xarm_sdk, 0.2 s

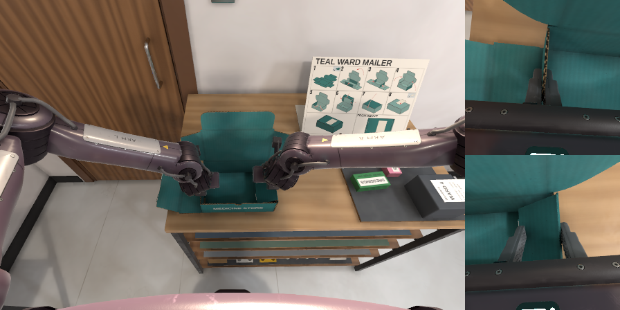R 520 -114 64, 52 2 -86, 3 -100 0, 48. L 517 98 27, 50 2 -87, 4 -100 0, 2. Base. Head 0 53. Camera 130 -1 687, 60 0 -80, 0 -100 0
right.set_servo_cartesian([520.3, -114.5, 64.1, -180.0, -31.2, 1.8])
right.set_gripper_position(368)
left.set_servo_cartesian([517.2, 97.6, 26.5, -180.0, -30.0, 2.1])
left.set_gripper_position(19)
base.move(0.0, 0.0, 0.0)
head.move(0.0, 52.7)

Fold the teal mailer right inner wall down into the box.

right.set_servo_cartesian([521.2, -119.9, 53.3, -180.0, -31.2, 2.3])
right.set_gripper_position(268)
left.set_servo_cartesian([515.8, 98.5, 21.4, -179.9, -30.9, 2.2])
left.set_gripper_position(1)
head.move(-0.2, 52.6)
